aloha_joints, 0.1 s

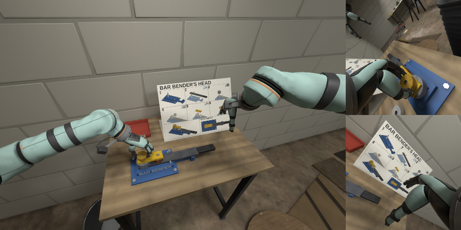R joints 106 76 -85 116 -130 81 -133, 526 -201 244, 0 0 -100, 100 0 0, 81, tips 13 -10 103, 18 89 104, 3 90 105. L joints 64 57 -53 102 118 -74 -15, 480 121 98, 0 2 -100, -8 100 2, 34, tips 11 -16 104, 18 -62 105, 2 -62 105. Torso joints 231. Base. Camera 160 -1 548, 79 -1 -61, -1 -100 0
[1.120, 1.001, -0.930, 1.783, 2.055, -1.289, -0.255, 0.42, 0.011, -0.016, 0.104, 0.018, -0.062, 0.105, 0.002, -0.062, 0.105, 1.851, 1.326, -1.479, 2.028, -2.266, 1.409, -2.330, 1.00, 0.013, -0.010, 0.103, 0.018, 0.089, 0.104, 0.003, 0.090, 0.105, 0.231, 0.000, 0.000, 0.000]

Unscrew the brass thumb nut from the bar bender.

[1.103, 1.082, -0.971, 1.985, 1.626, -1.124, 0.397, 0.23, 0.015, -0.029, 0.102, 0.017, -0.053, 0.104, 0.004, -0.057, 0.104, 1.854, 1.327, -1.479, 2.028, -2.266, 1.412, -2.331, 1.00, 0.013, -0.010, 0.103, 0.018, 0.089, 0.104, 0.003, 0.090, 0.105, 0.230, 0.000, 0.000, 0.000]
